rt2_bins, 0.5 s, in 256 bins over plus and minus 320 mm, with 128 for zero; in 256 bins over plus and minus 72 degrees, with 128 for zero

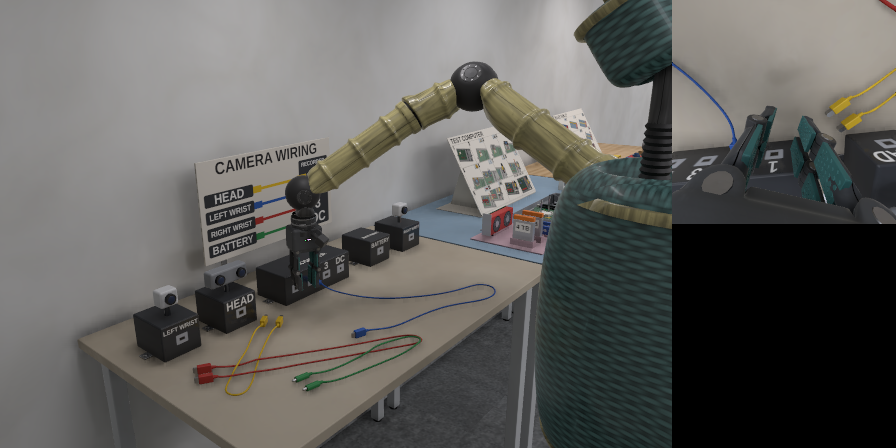R 821 -29 910, 3 0 -100, 44 90 1, 32. Base. Camera -121 969 1485, 61 -73 -30, -77 -63 -3

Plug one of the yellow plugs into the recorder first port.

0 125 169 118 128 131 78 173 128 128 128
